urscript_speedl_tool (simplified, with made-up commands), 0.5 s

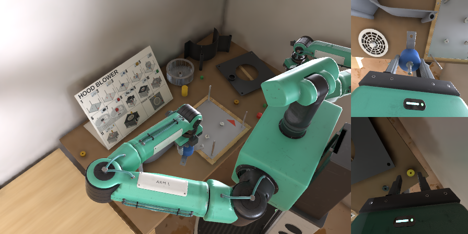R 594 1225 1130, 1 100 0, 96 -1 29, 44. L 45 1110 641, 0 100 0, 78 0 63, 55. Base. Camera 1277, 0 81 58, 100 0 0

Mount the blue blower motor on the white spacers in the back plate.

right: speedl(in_tool([0.001, 0.000, 0.001, 0.00, 0.00, 0.00]), a=5)
right: rq_move(153)
left: speedl(in_tool([0.074, 0.188, 0.050, 0.00, 0.00, 0.00]), a=5)
left: rq_move(151)
set_base([0.000, 0.000, 0.000])
